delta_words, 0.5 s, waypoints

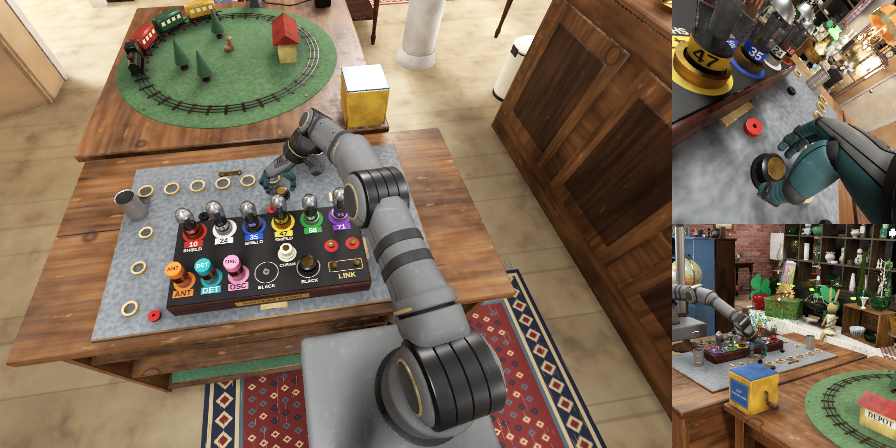R -148 683 571, 0 100 0, -99 0 -14, 44, tips 13 11 104, 18 68 106, 4 67 105. Base. Head -9 56. Camera 725, 0 83 56, 100 0 0

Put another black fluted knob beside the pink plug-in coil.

R left 1 down 11 tipaway 0 close 17t500508500i500490500m500491500 B500500500
